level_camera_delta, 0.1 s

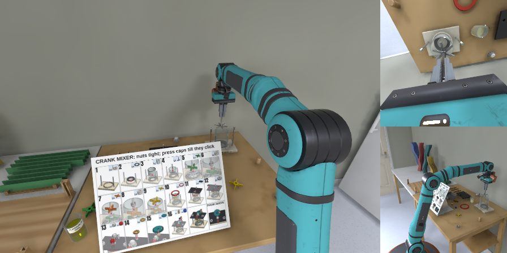R 171 377 849, 0 100 0, -98 0 -19, 6. Base. Camera 1393, 0 47 88, 100 1 0

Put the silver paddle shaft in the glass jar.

R505512497500495500494 B500500500
